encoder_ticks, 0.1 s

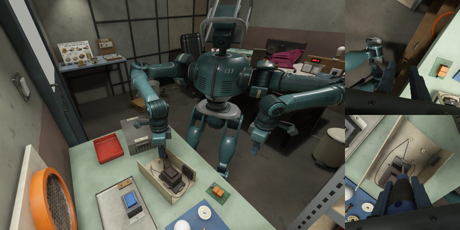R joints 103 20 -106 75 -75 82 -68, 539 -93 165, 0 1 -100, -86 -50 -1, 32. L joints 117 62 -115 124 -80 83 133, 369 253 172, -1 0 -100, 97 -26 -1, 26. Torso joints 373. Base. Camera 925 177 662, -73 -40 -56, -46 89 -3
3218,2280,841,2904,1196,2977,1272,32,3377,2757,744,3455,1141,2995,3562,26,373,0,0,2048

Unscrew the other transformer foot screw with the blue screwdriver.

3202,2286,862,2907,1173,2984,941,0,3377,2756,744,3454,1141,2995,3561,26,373,0,0,2048
